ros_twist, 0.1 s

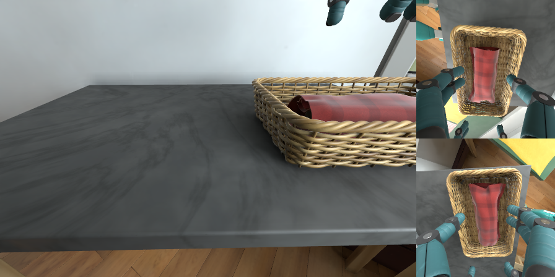R 426 -330 162, 0 0 -100, -100 -2 0, 75, tips 0 -46 145, 12 46 146, -12 45 146. L 419 -174 165, 0 0 -100, 100 4 0, 75, tips 0 47 145, 12 -46 147, -12 -45 147. Base. Head 0 32. Camera 186 0 137, 85 0 -52, 0 -100 0

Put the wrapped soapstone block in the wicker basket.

finished: true
